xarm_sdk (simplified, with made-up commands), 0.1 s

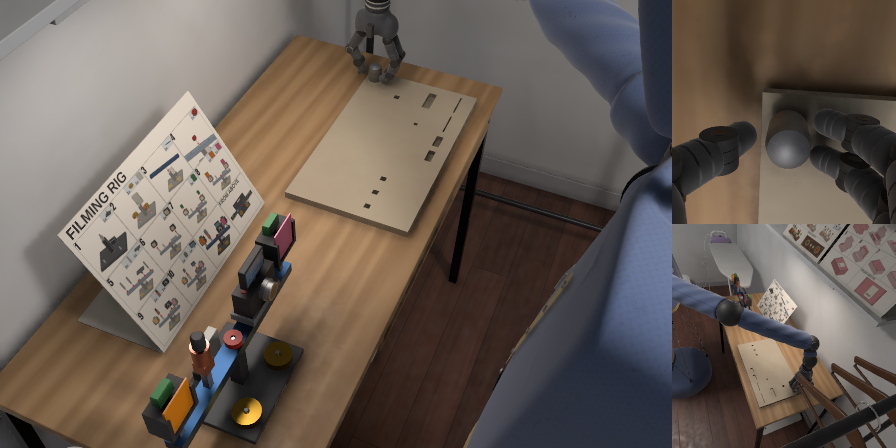R 943 -684 47, 0 0 -100, -96 -27 0, 42, tips 0 -33 177, 15 32 178, -15 32 178. Base. Camera 21 590 1156, 43 -52 -73, -77 -64 0
arm.set_servo_cartesian([943.3, -684.5, 46.6, -180.0, 0.1, -74.5])
arm.set_gripper_position(236)
arm.move_thumb(0.0, -32.9, 176.9)
arm.move_index(15.2, 32.0, 178.2)
arm.move_middle(-15.2, 31.9, 177.8)
base.move(0.0, 0.0, 0.0)

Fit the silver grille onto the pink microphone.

arm.set_servo_cartesian([943.5, -684.3, 46.6, -180.0, 0.1, -74.5])
arm.set_gripper_position(105)
arm.move_thumb(0.0, -19.9, 176.9)
arm.move_index(15.2, 19.7, 178.2)
arm.move_middle(-15.2, 20.0, 177.8)
base.move(-0.1, 0.1, 0.0)
